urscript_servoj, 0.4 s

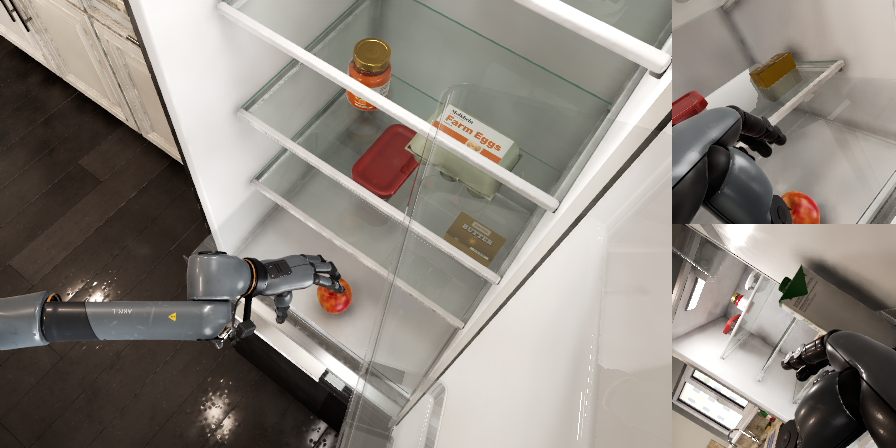R joints 11 17 1 136 -84 65 -119, 319 -9 1358, -47 87 15, 88 47 2, 96, tips 17 -13 122, 29 106 124, 6 107 125, -18 107 121. L joints -18 54 4 106 35 -39 40, 515 510 933, 24 -12 -96, -91 -38 -18, 96, tips 17 13 122, 29 -106 123, 6 -107 124, -18 -107 121. Torso joints 741. Camera 482 160 1894, 10 46 -88, 99 -14 4
servoj([0.1894, 0.2955, 0.0134, 2.3803, -1.4651, 1.1345, -2.0739]) # right
rq_move(0) # right
set_thumb([0.017, -0.013, 0.122]) # right
set_index([0.029, 0.106, 0.124]) # right
set_middle([0.006, 0.107, 0.125]) # right
set_ring([-0.018, 0.107, 0.121]) # right
servoj([-0.3181, 0.9509, 0.0745, 1.8557, 0.6121, -0.6850, 0.7068]) # left
rq_move(0) # left
set_thumb([0.017, 0.013, 0.122]) # left
set_index([0.029, -0.106, 0.123]) # left
set_middle([0.006, -0.107, 0.124]) # left
set_ring([-0.018, -0.107, 0.121]) # left
set_torso([0.741])

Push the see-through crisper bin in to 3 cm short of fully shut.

servoj([0.1896, 0.2961, 0.0142, 2.3807, -1.4654, 1.1346, -2.0731]) # right
servoj([-0.5767, 0.7484, 0.0561, 2.1484, 0.1631, -0.6731, 0.7208]) # left
